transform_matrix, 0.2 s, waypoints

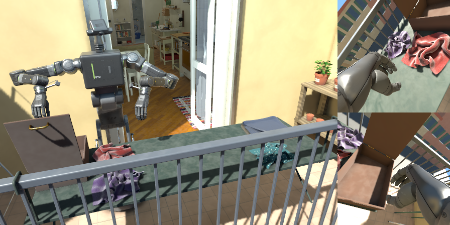R 397 -353 1039, 3 6 -100, 99 -14 2, 34, tips 15 22 124, 21 71 126, 4 71 125, -12 72 121, -28 74 109. L 463 193 982, 0 0 -100, -86 51 0, 31, tips 15 -23 124, 21 -69 126, 4 -70 125, -12 -70 121, -27 -73 110. Base. Camera 1814 49 1623, -88 21 -42, 25 97 -4
right matrix: 0.137 0.990 0.032 0.397 0.989 -0.139 0.056 -0.353 0.060 0.024 -0.998 1.039; gripper: 0.034; thumb: 0.015 0.022 0.124; index: 0.021 0.071 0.126; middle: 0.004 0.071 0.125; ring: -0.012 0.072 0.121; little: -0.028 0.074 0.109
left matrix: -0.511 -0.859 -0.003 0.463 -0.859 0.511 0.000 0.193 0.002 0.002 -1.000 0.982; gripper: 0.031; thumb: 0.015 -0.023 0.124; index: 0.021 -0.069 0.126; middle: 0.004 -0.070 0.125; ring: -0.012 -0.070 0.121; little: -0.027 -0.073 0.110
base: 0.000 0.000 0.000

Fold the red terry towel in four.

right matrix: 0.035 0.999 0.005 0.405 0.997 -0.035 0.072 -0.310 0.072 0.002 -0.997 1.025; index: 0.021 0.072 0.126; middle: 0.004 0.071 0.126
left matrix: -0.512 -0.859 -0.002 0.464 -0.859 0.512 -0.002 0.193 0.003 0.001 -1.000 0.983; thumb: 0.014 -0.023 0.124; middle: 0.004 -0.071 0.125; ring: -0.012 -0.069 0.121
